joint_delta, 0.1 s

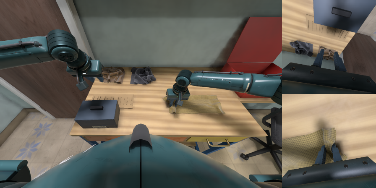R joints 81 43 -103 98 79 -72 58, 459 -196 794, 2 -1 -100, 0 100 -1, 20. L joints 101 55 -96 123 73 -80 70, 464 204 988, 43 1 -90, -1 100 0, 32. Torso joints 367. Base. Head 0 49. Camera 107 0 1292, 66 0 -75, 0 -100 0

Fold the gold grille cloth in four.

R496501498500496504500495 L500499500499500500500500 B500500500
